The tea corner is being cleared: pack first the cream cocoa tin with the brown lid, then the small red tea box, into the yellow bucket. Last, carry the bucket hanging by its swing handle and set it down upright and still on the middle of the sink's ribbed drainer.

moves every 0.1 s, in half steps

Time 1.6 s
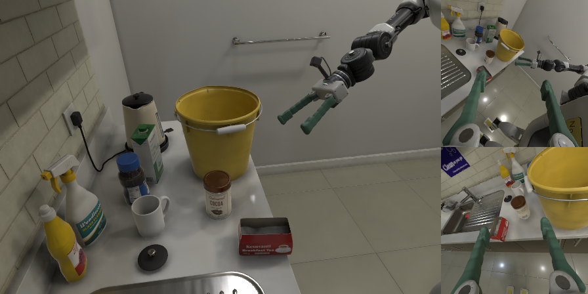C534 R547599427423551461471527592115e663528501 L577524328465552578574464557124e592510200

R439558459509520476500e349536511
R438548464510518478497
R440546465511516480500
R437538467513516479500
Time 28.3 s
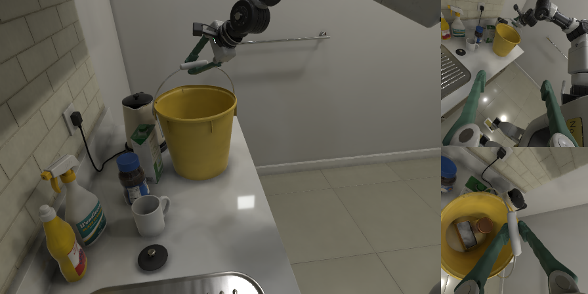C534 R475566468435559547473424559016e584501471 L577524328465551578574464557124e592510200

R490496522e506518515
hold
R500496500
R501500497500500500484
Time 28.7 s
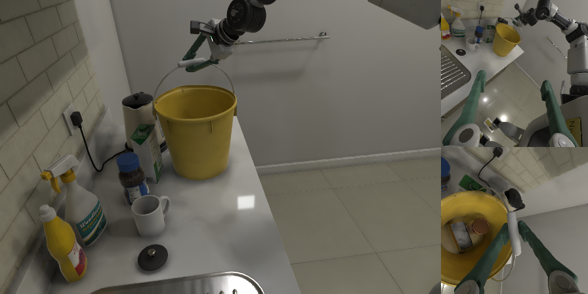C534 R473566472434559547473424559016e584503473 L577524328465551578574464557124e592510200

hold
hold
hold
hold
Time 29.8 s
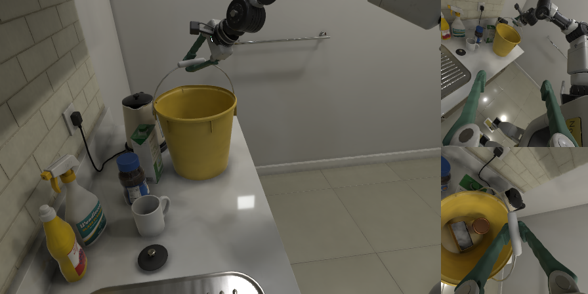C534 R473566471435559547473424559012e584503473 L577524328465552578574464557124e592510200

R499484505
R497472511
R502462499499496503500
R509456476499494503500
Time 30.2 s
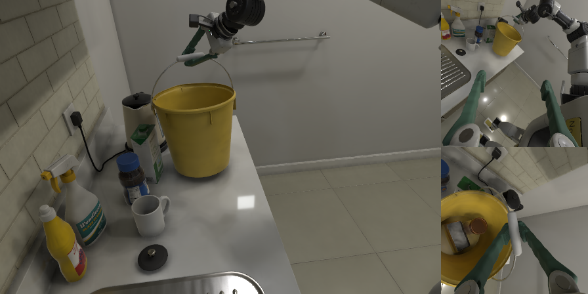C534 R473562473434559546472424559012e585502473 L577524328465552578574464557124e592510200

R518464455499490503500
R522478439501488502500
R524488433500486500500
R523486431500484500500e508484502
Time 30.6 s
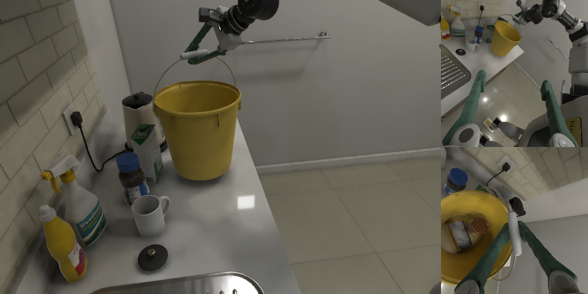C534 R477557459429559539467423555012e587500474 L577524328465552578574464556124e592510200

R523488429498482501500
R524488421498482501500
R524488414500480500500
R522488411500480500500
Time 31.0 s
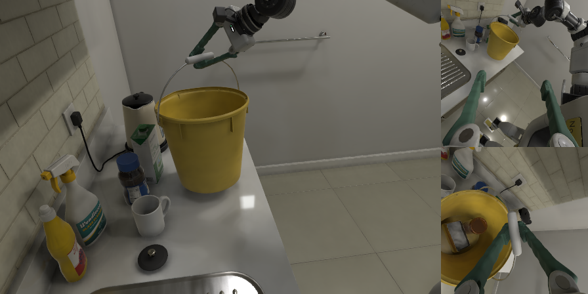C534 R482556442424558529460423550012e588497474 L577524328465552578574464557124e592510200

R520490407500478500500e495486487
R520492403500478500500e491480480
R519492401498478501500e487484482
R517494398498476501500e483488480
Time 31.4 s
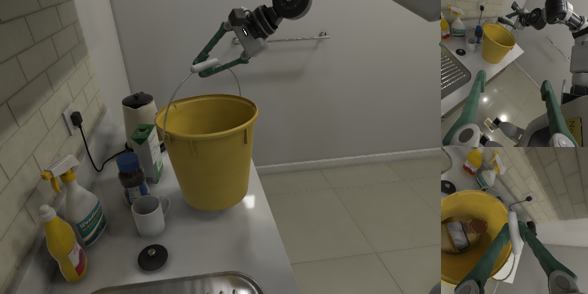C534 R486555421420558516452423543012e585494470 L577524328465552578574464557124e592510200

R515496394500474500500e483486475
R510496394500474500500
R505488393498474501500
R506502395499476498500
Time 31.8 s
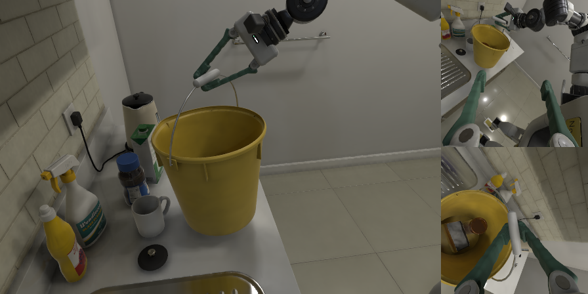C534 R487555398419559501444423533012e581492463 L577524328465552578574464557124e592510200

R503496394498476501500e475490466
R499494394498476501500e476490463
R495496396498474501500e477498465
R495498399498474501500
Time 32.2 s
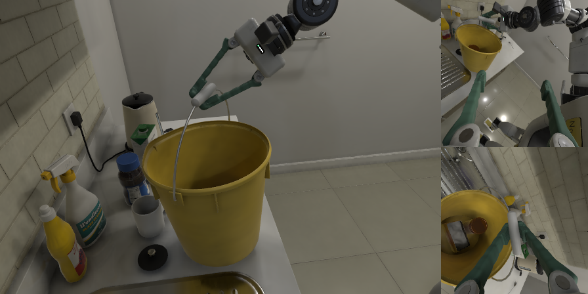C534 R486555375420559486439424522012e575490454 L577524328465552578574464557124e592510200

R492498403498476501500
R490498407498478501500
R488498412498480501500
R488500416498480501500e478508462
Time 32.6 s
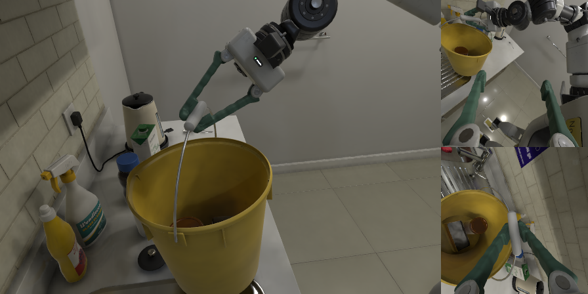C534 R484556357423559475437424513012e568492445 L577524328465552578574464557124e592510200

R487500422498482501500e481504463
R487500429498482501500
R487502434498484501500
R486502436498484501500
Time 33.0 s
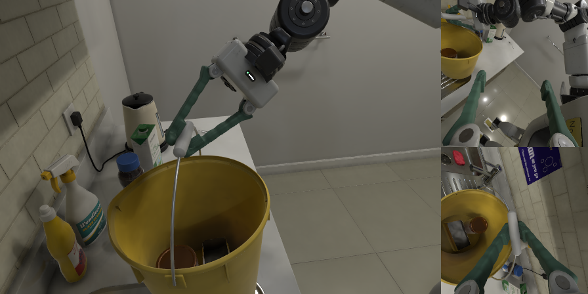C534 R481557341428559465435424504012e564494436 L577524328465552578574464557124e592510200

R485502439498486501500
R486502444498488501500
R486500448498488501500
R488500451498488501500
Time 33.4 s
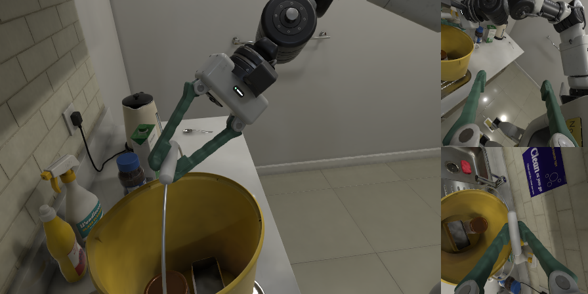C534 R477559327432559457435424497012e560497429 L577524328465552578574464557124e592510200

R487502454498488501500
R488502456498490501500
R488500459498490501500
R489502460498490501500
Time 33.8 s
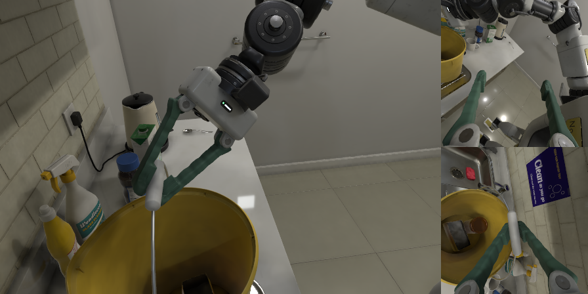C534 R474560318435559452436424493012e558500422 L577524328465552578574464557124e592510200

R489502460498492501500e493506467
R490504462498492501500e493506467
R494506473498494501500
R497514488
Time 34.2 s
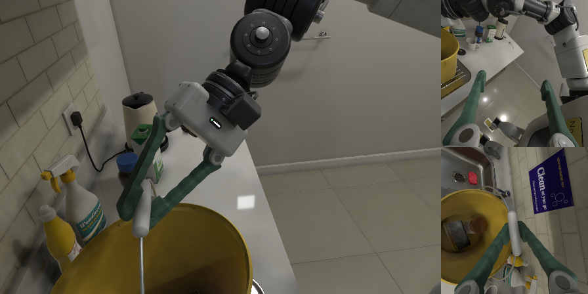C534 R471563310438559448437423489012e556502416 L577524328465552578574464557124e592510200

R500514496
R503514501500498500500
R504514502
R503510501
